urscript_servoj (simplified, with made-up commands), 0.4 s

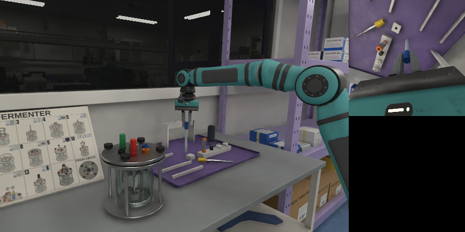R joints -7 21 74 0 85 54, 863 92 956, 0 0 -100, 74 67 0, 17. Base. Camera 18 842 1212, 77 -61 -19, -62 -78 2
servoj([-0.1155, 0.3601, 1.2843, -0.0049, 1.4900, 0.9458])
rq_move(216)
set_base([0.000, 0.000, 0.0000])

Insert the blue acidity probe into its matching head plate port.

servoj([-0.2369, 0.2950, 1.2677, -0.0057, 1.5722, 1.0654])
rq_move(255)
set_base([0.000, 0.000, -0.0001])
